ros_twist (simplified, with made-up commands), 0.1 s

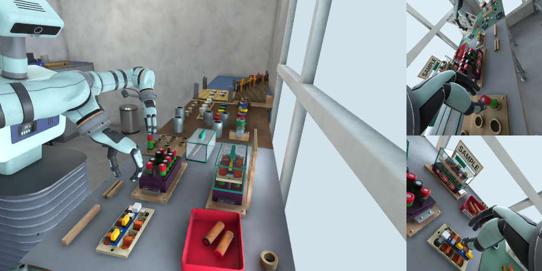R 539 -192 135, 0 0 -100, 100 -1 0, 26, tips 13 20 105, 20 58 105, 5 58 105. L 440 168 95, 0 0 -100, -64 77 0, 25, tips 13 -21 105, 20 -58 106, 5 -59 105. Base. Camera 784 -607 426, -16 91 -38, 98 19 5

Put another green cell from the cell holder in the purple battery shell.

right_twist: {linear: {x: 0.000, y: 0.000, z: 0.000}, angular: {x: 0.00, y: 0.00, z: 0.00}}
right_gripper: {position: 0.026}
right_thumb: {thumb_x: 0.000, thumb_y: 0.000, thumb_z: 0.000}
right_index: {index_x: 0.000, index_y: 0.000, index_z: 0.000}
right_middle: {middle_x: 0.000, middle_y: 0.000, middle_z: 0.000}
left_twist: {linear: {x: 0.000, y: 0.000, z: 0.000}, angular: {x: 0.00, y: 0.00, z: 0.00}}
left_gripper: {position: 0.026}
left_thumb: {thumb_x: 0.000, thumb_y: 0.000, thumb_z: 0.000}
left_index: {index_x: 0.000, index_y: 0.000, index_z: 0.000}
left_middle: {middle_x: 0.000, middle_y: 0.000, middle_z: 0.000}
cmd_vel: {linear: {x: 0.000, y: 0.000}, angular: {z: 0.00}}
